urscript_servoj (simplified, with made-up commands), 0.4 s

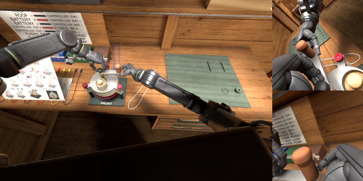R joints 27 28 -52 100 15 -31 95, 540 20 1053, 16 85 -50, 98 -19 0, 9, tips 13 24 104, 13 54 105, 5 38 52, -9 36 47, -18 35 43. L joints 83 34 -101 71 124 -58 -72, 560 121 1072, 0 2 -100, 8 100 2, 22, tips 14 -21 104, 20 -56 105, 5 -57 105, -8 -35 48, -18 -34 44. Torso joints 915. Base. Camera 122 -10 1568, 49 -7 -87, -15 -99 0
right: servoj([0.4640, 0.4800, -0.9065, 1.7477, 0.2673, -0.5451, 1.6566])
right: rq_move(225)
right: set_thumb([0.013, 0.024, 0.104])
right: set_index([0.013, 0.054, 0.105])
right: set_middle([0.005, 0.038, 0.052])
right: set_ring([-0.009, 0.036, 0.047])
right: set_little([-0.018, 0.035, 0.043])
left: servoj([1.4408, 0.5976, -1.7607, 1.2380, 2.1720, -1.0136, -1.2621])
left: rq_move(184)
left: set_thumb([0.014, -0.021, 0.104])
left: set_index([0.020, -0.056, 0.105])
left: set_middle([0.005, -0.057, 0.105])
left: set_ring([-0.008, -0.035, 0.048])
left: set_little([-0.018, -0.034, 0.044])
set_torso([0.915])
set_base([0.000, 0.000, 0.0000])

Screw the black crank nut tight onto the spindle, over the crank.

right: servoj([0.4667, 0.4811, -0.9072, 1.7470, 0.2705, -0.5458, 1.6562])
right: rq_move(255)
right: set_thumb([0.017, 0.054, 0.091])
right: set_index([0.019, 0.024, 0.089])
right: set_middle([0.005, 0.037, 0.053])
right: set_ring([-0.009, 0.037, 0.047])
left: servoj([1.7215, 0.6745, -2.1888, 1.6456, 1.5893, -0.4050, 0.1065])
left: rq_move(190)
left: set_thumb([0.013, -0.023, 0.103])
left: set_index([0.020, -0.055, 0.105])
left: set_ring([-0.008, -0.034, 0.048])
set_base([0.000, 0.000, 0.0001])
